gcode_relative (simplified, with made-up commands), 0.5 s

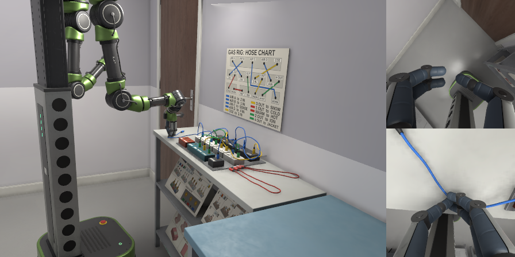R 473 -148 868, 0 0 -100, -1 -100 0, 0, tips 0 -4 145, 12 1 147, -12 2 146. L 358 341 1058, 11 33 -94, 48 -84 -24, 16, tips 0 17 130, 12 -16 131, -12 -16 130. Base. Camera -449 -1573 1334, 59 77 -24, 80 -60 3

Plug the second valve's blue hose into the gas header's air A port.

G4 P0
